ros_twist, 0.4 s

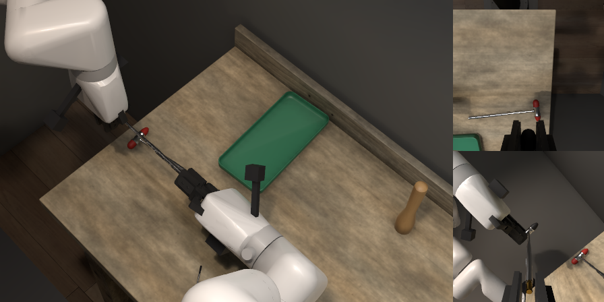R 417 -53 1009, 0 100 2, 71 2 -70, 13. L 395 143 1032, 0 0 -100, 0 100 0, 15. Camera 27 -536 2136, 36 37 -85, 71 -70 0

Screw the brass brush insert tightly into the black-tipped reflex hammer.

right_twist: {linear: {x: 0.001, y: -0.001, z: 0.000}, angular: {x: -0.01, y: -2.07, z: -0.05}}
right_gripper: {position: 0.013}
left_twist: {linear: {x: 0.000, y: 0.000, z: 0.000}, angular: {x: 0.00, y: 0.00, z: 0.00}}
left_gripper: {position: 0.000}
